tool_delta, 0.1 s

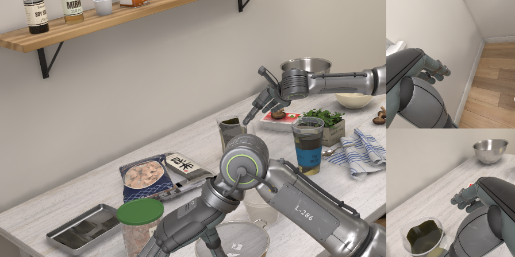R 111 767 1903, -66 71 25, 33 -2 94, 114, tips 18 -13 147, 25 124 148, 5 125 149, -15 125 145, -33 123 122. L -77 667 931, 0 100 0, 100 0 -2, 114, tips 18 13 147, 25 -124 148, 5 -124 149, -15 -125 145, -33 -123 122. Camera 935, -4 39 92, 99 10 0

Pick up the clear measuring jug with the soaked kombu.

R493500510496502508500t500500500i500500500r500500500 L500500500500500500500
